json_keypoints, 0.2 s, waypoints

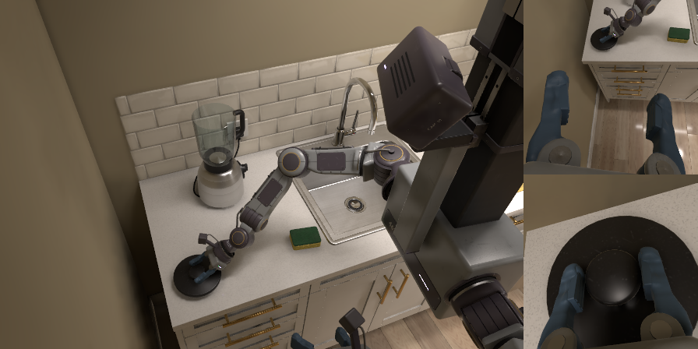R 585 -246 951, 83 11 -55, 13 -99 0, 49. L 393 206 1381, 25 -81 -54, -94 -6 -34, 72. Base. Camera 557 464 2053, -17 -69 -71, -97 23 1
{"right": {"points": [485.7, -259.0, 1016.7, 580.5, -211.5, 950.8, 589.5, -280.0, 950.5]}, "left": {"points": [363.2, 302.6, 1445.3, 349.4, 203.1, 1365.2, 435.8, 208.6, 1396.4]}, "base": [0.0, 0.0, 0.000]}

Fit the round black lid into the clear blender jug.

{"right": {"points": [485.3, -260.0, 1038.7, 580.9, -217.6, 972.7, 588.4, -276.7, 972.5]}, "base": [0.0, -0.1, 0.000]}
